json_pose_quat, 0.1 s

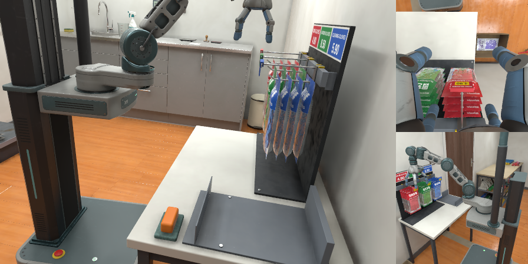R 616 181 426, 0 0 -100, 77 64 0, 145, tips 0 -82 158, 83 0 158, 0 82 158, -83 0 158. Base. Camera 525 -979 489, -8 92 -38, 99 11 7
{"arm": {"position": [0.616, 0.181, 0.426], "rotation": [0.003, 0.427, 0.904, 0.000], "gripper": 0.145, "thumb": [0.000, -0.082, 0.158], "index": [0.083, 0.000, 0.158], "middle": [0.000, 0.082, 0.158], "ring": [-0.083, 0.000, 0.158]}, "base": [0.000, 0.000, 0.000]}

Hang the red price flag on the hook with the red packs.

{"arm": {"position": [0.567, 0.185, 0.427], "rotation": [0.000, 0.426, 0.905, -0.001], "gripper": 0.156, "thumb": [0.000, -0.087, 0.157], "index": [0.087, 0.000, 0.158], "middle": [0.000, 0.087, 0.157], "ring": [-0.087, 0.000, 0.158]}}
